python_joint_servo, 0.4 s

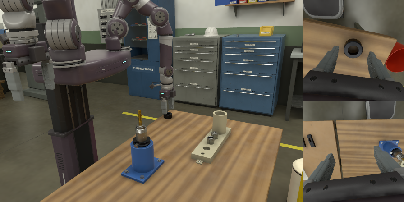R joints 68 9 6 132 0 34 -68, 165 -444 374, 0 1 -100, 0 100 1, 94. L joints 30 29 85 67 17 -2 -56, 268 311 51, 1 2 -100, 15 99 2, 70. Torso joints 940. Base. Camera 693 -882 538, -38 87 -32, 92 39 -5
right.servo_j([1.178, 0.150, 0.104, 2.303, 0.000, 0.589, -1.179])
right.gripper.move(0.094)
left.servo_j([0.526, 0.507, 1.485, 1.166, 0.299, -0.035, -0.972])
left.gripper.move(0.070)
torso.move(0.940)
base.move(0.000, 0.000, 0.000)

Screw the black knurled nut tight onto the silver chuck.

right.servo_j([1.179, 0.154, 0.100, 2.305, 0.001, 0.589, -1.181])
left.servo_j([0.524, 0.624, 1.536, 0.999, 0.231, -0.036, -0.903])
